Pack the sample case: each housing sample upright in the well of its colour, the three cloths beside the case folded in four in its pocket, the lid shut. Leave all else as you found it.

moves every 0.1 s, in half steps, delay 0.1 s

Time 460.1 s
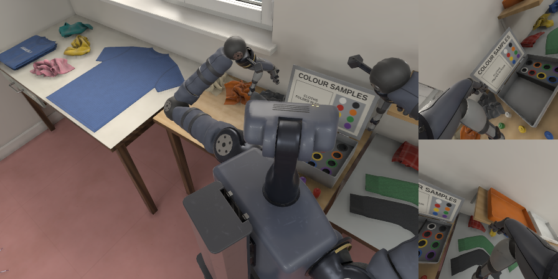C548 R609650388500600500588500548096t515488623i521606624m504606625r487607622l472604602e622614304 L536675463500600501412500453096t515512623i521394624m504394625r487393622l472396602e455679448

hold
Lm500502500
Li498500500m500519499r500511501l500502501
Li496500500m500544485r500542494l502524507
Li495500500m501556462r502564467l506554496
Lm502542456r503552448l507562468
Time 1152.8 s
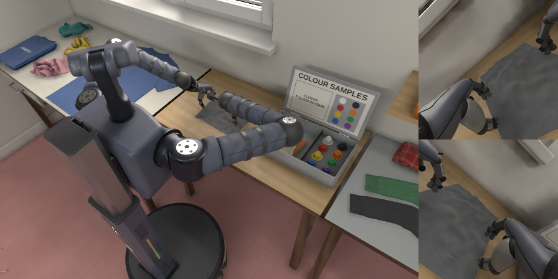C548 R516739491499600501559500580048t515516624i524579625m506578625r490540566l478539559e548675405 L478739525502600499430500429046t515483624i523422625m506422625r490460566l479461559e388659529

R523510525i500499500e496500510 L520512525
R517516520e496502510 L516516518
R511518511 L510516513
R506514506 L504514507
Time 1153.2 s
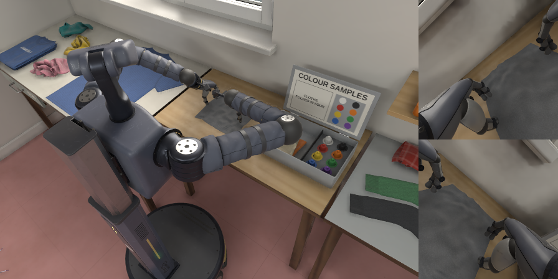C548 R520741495499600501559500580046t515517625i524578625m506577625r490540566l478539559e547675407 L481742530502600499430500429045t515483624i524423625m506423625r490460566l479461559e391660529

R501514501 L501514501
R500516500 L500514500
R500514500 L500514500
R500512500 L500512500
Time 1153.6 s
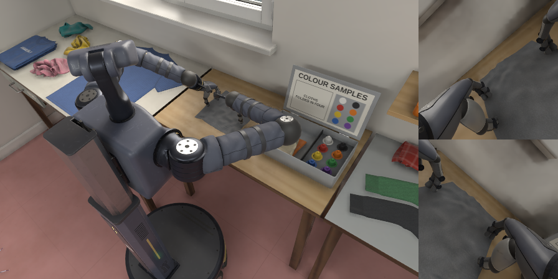C548 R521745496499600501559500580046t515517625i524578625m506577625r490540566l478539559e547677408 L482745530502600499430500429046t515483624i524423625m506423625r490460566l479461559e392663529

R500508500 L500510500
R500506500 L500506500
R500504500 L500504500
Rt500500499
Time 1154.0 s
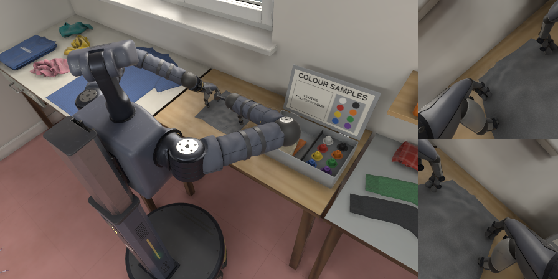C548 R521747496499600501559499580046t515517625i524578625m506577625r490540566l478539559e547678408 L482747531502600499430501429046t515484624i524423625m506423625r490460566l479461559e392664529

hold
R500504500t500504499i500499500m500499500 Lt500496500i499502500m500501500
Rt501511499i500495500m500496499r500500498l501500499 Lt500488498i499506499m500505499r500499498l500500498
Rt501518497i499492499m500492498r500500497l501500497 Lt501480496i499510498m500509498r500500497
Rt501519496i499491498m500491498 L500504500t501481496i499509498m500509498l500500497
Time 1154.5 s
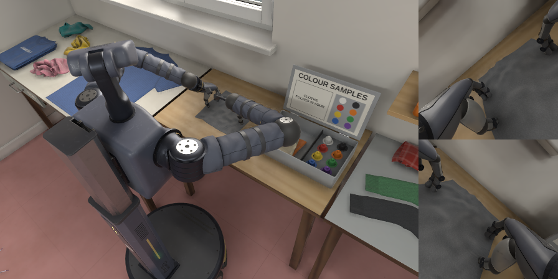C548 R521747496499600501559499580038t515522624i524575625m506575625r490540565l479539559e547678408 L482747531502600499430501429036t515477623i523427625m506426624r490460565l479461558e392664529

Rt501515497i499491499m500492499r500500497 Lt501488498i500507499m500507499r500500497
Rt500504500i500495500m500496500r500500497l501500498 Lt500498501m500503501r500500497l501500498
Rt500498501i500498500r500500498l500500498 Lt500503502i500501501m500501501r500500498l500500499
Rt499492502i501502500m500502501r500500501l500500501 Lt499508502i500497501m500497501r500500501l500500501
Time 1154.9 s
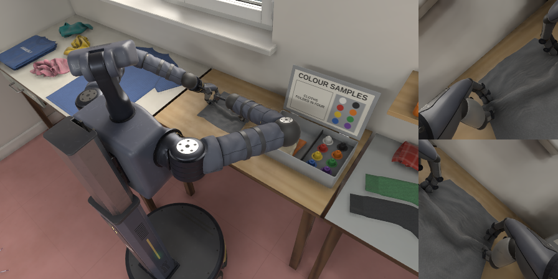C548 R521747496499600501559499580013t516538621i523566624m506567623r490540562l479539556e547678408 L482747531502600499430501429014t516463621i523435623m506434623r490460562l479461556e392664529

Rt499487503i501505501m500505502r500501504l500500503 Lt499512503i500494502m500495502l500500503
Rt499487503i501506502m500505502l500500503 Lt499512502i501494501m500494502r500500502l500500504
Rt500488502i500505501m500505502r500500503 Lt499511502i501494501m500495502r500500502
Rt500490501m500504501l500500502 L500504500t500509501m501496501r500500502
